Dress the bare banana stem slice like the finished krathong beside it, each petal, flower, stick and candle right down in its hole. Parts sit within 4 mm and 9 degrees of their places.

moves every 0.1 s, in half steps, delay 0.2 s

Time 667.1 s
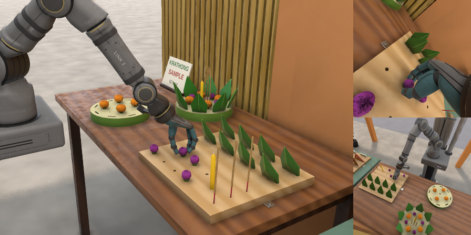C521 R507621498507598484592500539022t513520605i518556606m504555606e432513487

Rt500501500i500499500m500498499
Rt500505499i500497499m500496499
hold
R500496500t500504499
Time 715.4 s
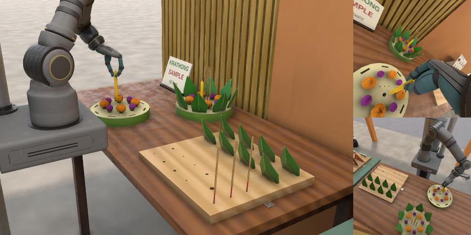C521 R445590595505600499599495488004t513531605i518549606m503546605e437505530

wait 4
R504498498
hold
hold
hold
R501512502
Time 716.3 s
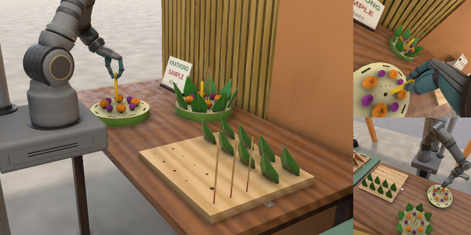C521 R445591594505600500599495488004t513531605i518549606m503546605e438505531

R502522504
R502530504
R501528502
R502522499
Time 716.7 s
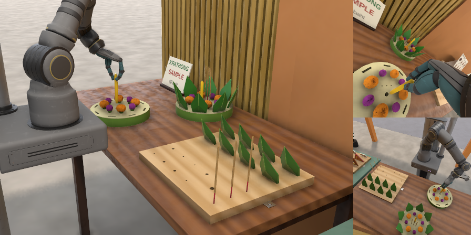C521 R445592595505600499599495488004t513531605i518549606m503546605e438506532

R501518497
R501516497
R502516499
R502518499
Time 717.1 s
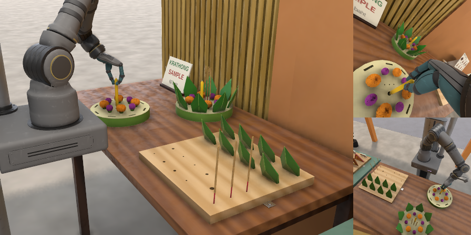C521 R445597595505600500599495488004t513531605i518549606m503546605e439508534

R502518499i499494498m501498500
R501520497
R502518499
R502512499
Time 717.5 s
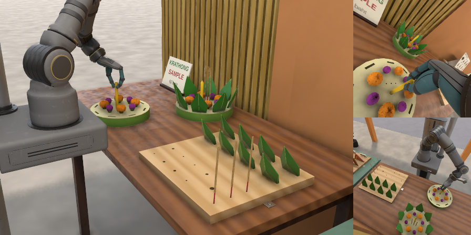C521 R445601595505600500599495488004t513531605i518549606m503547606e439509536

R502506499
hold
hold
hold
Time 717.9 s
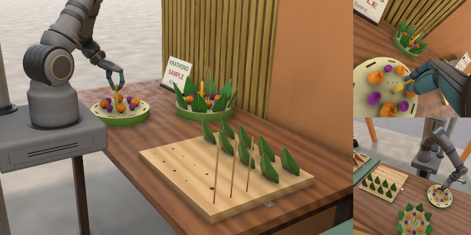C521 R445603595505600499599495488005t513531605i517549606m504547606e440511537

Rt501504499i500497499m500499499
Rt500501500i500499500m500499500
Rt500499500i500501500m500501500
Rt500498500i500502500m500502500
Rt500498500i500503500m500503500
Rt500497500i500503500m500504500
Rt500493500i500508500m500510500
Rt500492499m500510499
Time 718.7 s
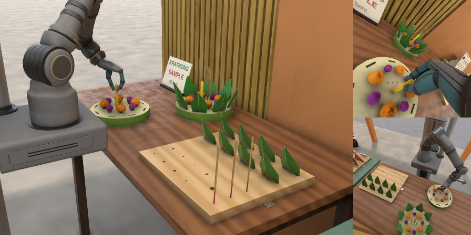C521 R445603595505600500599495488009t513528605i518551606m504548606e440511537

Rm500507499
Ri500502499
hold
hold
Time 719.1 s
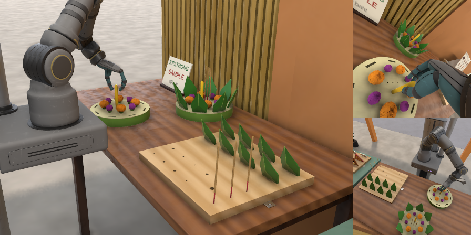C521 R445603595505600500599495488024t513521605i518559606m504558605e440511537

R502492499
R502480499
R502464499
R501448497
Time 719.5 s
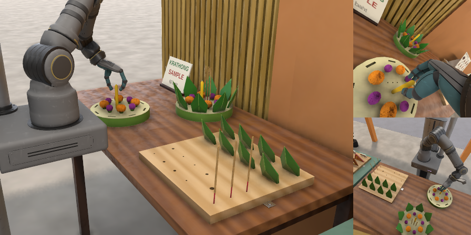C521 R445603595505600500599495488026t513520604i518559605m504559605e440511537

R501440497
R501436497
R502440499
R502448499
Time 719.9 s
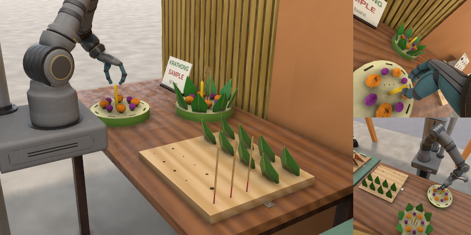C521 R445595595505600500599495488026t513520604i518559605m504559605e438507533

R504464498
R502480499
R502492499
hold
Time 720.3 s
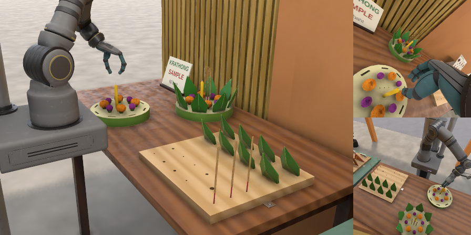C521 R445586595505600500599495488026t513520604i518559605m504559605e437504529

hold
hold
Rt500497501i500504501m500497498
Rt500488502i499514502m500486489
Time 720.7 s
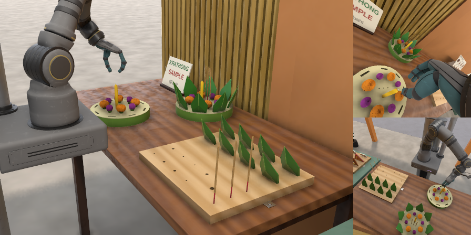C521 R445585595505600500599495488026t513520604i518559605m504559605e437503529

Rt500477501i497521501m501479474
Rt500474498i495525498m501481466
Rt500480497m501491473
Rm501498483
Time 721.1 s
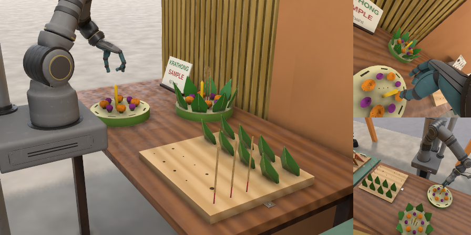C521 R445585595505600500599495488037t513509606i517572607m504545594e437503529

Rm501500492
hold
Rm500500498
R501498497t500502501i500497501
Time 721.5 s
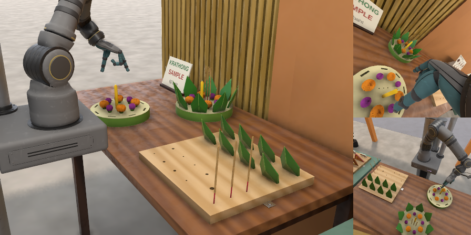C521 R445585595505600500599495488059t513490603i513588604m505536565e437503529

R506488493t500508501i500492499
R513476484t500511498i500488494
R529470462500504500500t500512494i500488489
R545472436500508500500i500490488
R565480407500516500500i501490492
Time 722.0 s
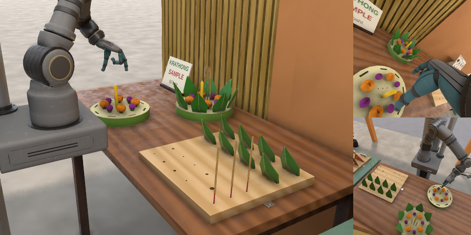C521 R446583594505600500599495488050t512495604i513579604m505536563e436502527

R579488389500524500500t497498492i501490496
R589494376497534499500i501491499
R591498371497544499500t499499488i501490500
R591498371497548499500t500506492i501495500
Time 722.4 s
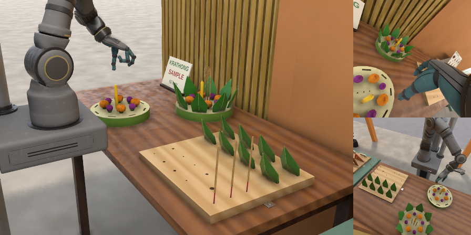C521 R455580581505600500598495481030t514508605i513565592m505536563e431496515

R591500371499550498500t501510495i501495500
R593498370499550498500t501510497i501496500
R593500370500550500500t501509499i500496500
R591498371498550501500t501510500
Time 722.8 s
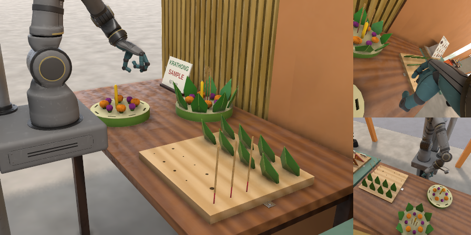C521 R471579558505600498589494455022t513512592i515557592m505536563e422493505

R591500371497550499500t501506500
R591500371497550499500t499499499i500497499m500500499
R593500370497550499500t500498499i500499500
R593500370497550499500t500502500
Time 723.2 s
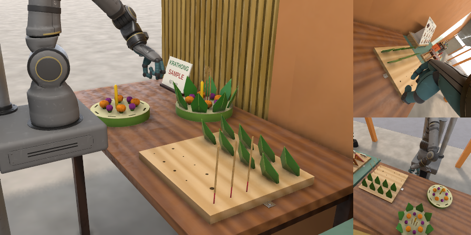C521 R484579538504600497574495433010t514522591i515553592m505536563e421492503

R593498370497550499500i500501500
R593498370499550498500t500504500m500500501
R594498372499550498500t500501499i500499499m500501500
R594500372497550499500t500501500i500501500
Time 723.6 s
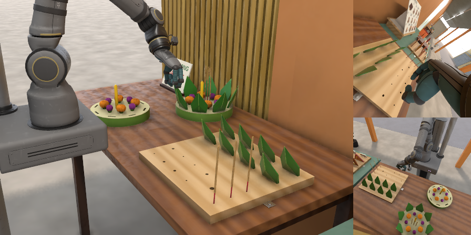C521 R500579515503600495551494414009t514523591i515552592m505536562e429493501

R592500372497550499500t500501499i500498499
R591502371497548499500t501503499i501497499m500500498
R591500371497548499500t500501500i500500501m500500501e594552465
R592500372497544499500i500502501
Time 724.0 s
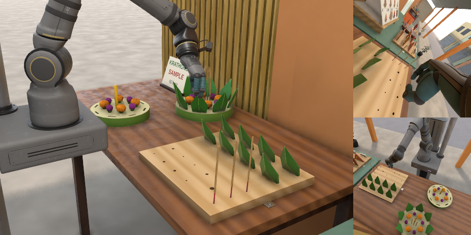C521 R516579493501600494522494403007t514525590i515553591m505537562e444497499

R591502375499538498500i499502501m500500501
R583506387499526498500
R571512401499516498500
R553520426499508498500
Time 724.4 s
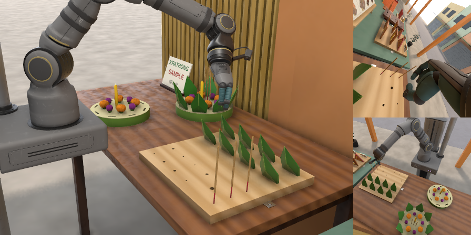C521 R533579467498600493491493401006t515526590i515553592m505537562e460507492

R539528449499504498500
R523530473
R512528488
R505518496
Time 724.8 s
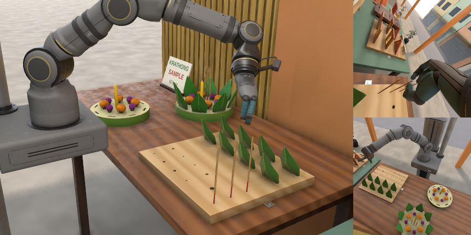C521 R543582452498600493483493402006t515526590i515553592m505537562e470519487

hold
hold
hold
hold
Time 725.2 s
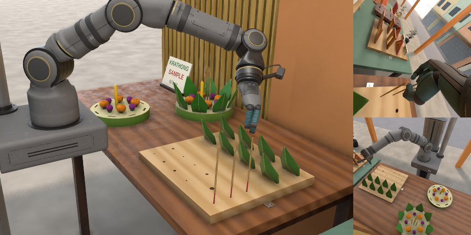C521 R545586450499600493483493402006t515526590i515553592m505537562e472522486

hold
hold
R499500503
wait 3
R501506497
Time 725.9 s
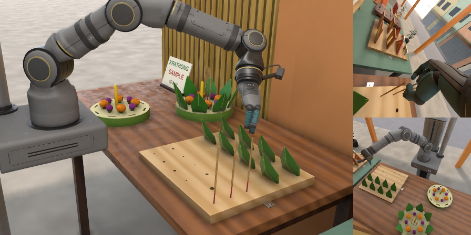C521 R545586451499600493483492402006t515526590i515553592m505537562e472521486

R501514493
R503524492
R502530495
R502528499
R500522500
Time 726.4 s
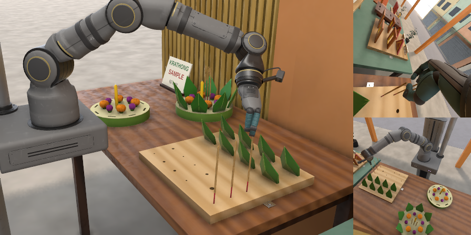C521 R545588450498600493483492402006t515526590i515553592m505537562e472522486

R500512500
hold
hold
hold
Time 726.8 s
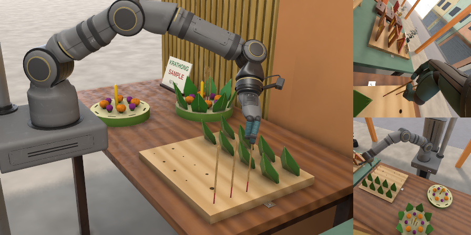C521 R545592450499600493483492402006t515526590i515553592m505537562e473524486

Rt500503500i500497500
R501500502t500505500i501495500
Ri501495500
Ri501495500
Rt500502500i500495500
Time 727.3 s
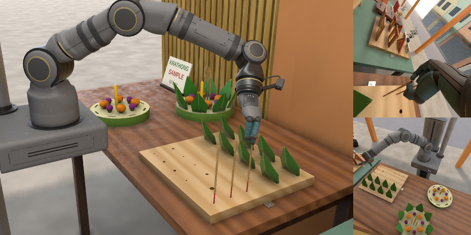C521 R545593450499600493483492402001t515529590i515550592m505537562e473524486

Rt500502500i500495499
Rt500503500
Rt500500499i500498499
Rt500501499i500498499m500500498
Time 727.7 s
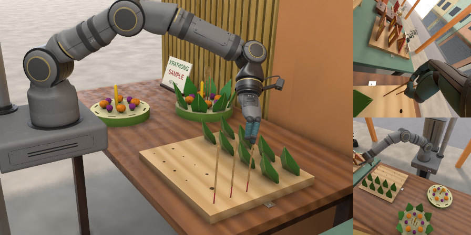C521 R545593450499600493483492402000t515532591i516545592m505537562e473524486

Rt501502499i501497499m500500497
hold
Rm500500497
Rt500502499
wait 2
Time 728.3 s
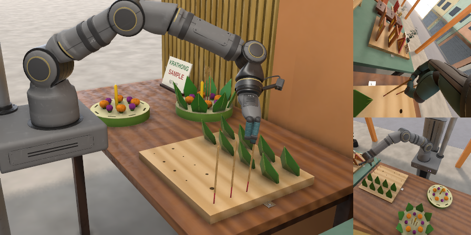C521 R545593450499600493483492402000t515532590i516543592m505537558e473524486

Rt500501499i500499499
Rt501500500i500501500
Rt500499500
Rt500498500i500502500
Rt500497500i500502500
Rt501496500i500503500
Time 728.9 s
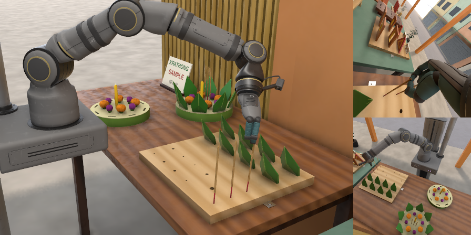C521 R545593450499600493483492402000t515532590i516544592m505537557e473524486

Rt500494500i499508500m500500502
Rt500496500m500500503
Rm500500504
hold
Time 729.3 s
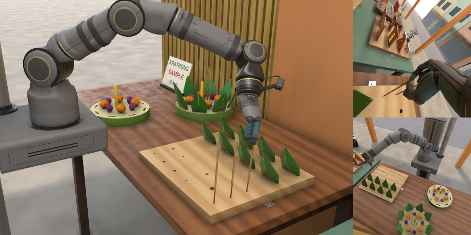C521 R545593450499600493483492402002t515528590i516548592m505537558e473524486

R500490500m500500502
R500476500
R500464500
R500464500
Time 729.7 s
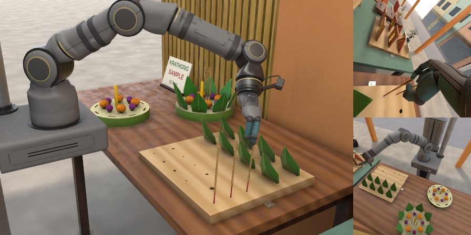C521 R545592450499600493483492402007t515526590i515553592m505537562e473524486

R498474501
R500486500
hold
R500498500
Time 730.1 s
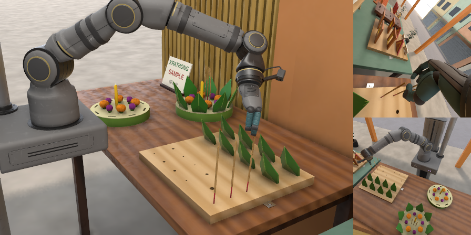C521 R545587450499600493483492402007t515526590i515553592m505537562e472522486

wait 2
R501488502
R503480501
R505482502
R508494503
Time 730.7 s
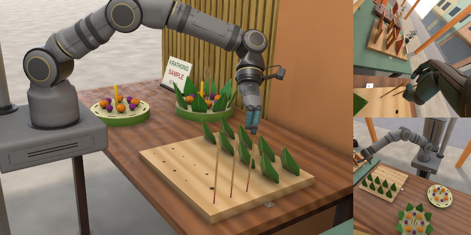C521 R545586450499600493483492402007t515526590i515553592m505537562e472522486

R508510503
R505516502
R500514500
R500508500
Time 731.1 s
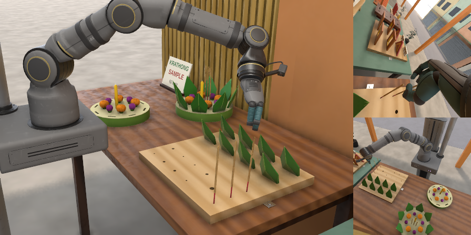C521 R546584450499600493483492402007t515526590i515553592m505537562e472523486

hold
hold
hold
R500496500500492500500
